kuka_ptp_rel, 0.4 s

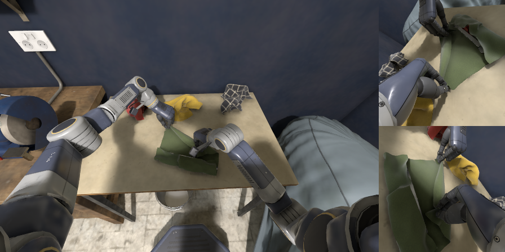R joints 41 26 -70 109 19 -80 12, 458 -72 830, 0 -1 -100, 90 43 -1, 0, tips 15 39 125, 22 54 125, 4 51 127, -13 47 122, -28 49 109. L joints 11 73 -77 27 109 -84 -97, 593 77 826, -1 -2 -100, 29 96 -2, 0, tips 15 -38 125, 17 -51 126, 6 -45 63, -10 -43 56, -22 -41 51. Torso joints 545. Base. Head -3 50. Camera 111 -4 1402, 64 -3 -77, -5 -100 0

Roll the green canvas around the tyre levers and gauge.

R: PTP_REL {A1 -1.52, A2 3.49, A3 2.87, A4 0.07, A5 3.24, A6 -2.08, A7 0.25}
L: PTP_REL {A1 0.09, A2 -0.01, A3 -0.01, A4 0.17, A5 -0.01, A6 0.02, A7 0.07}
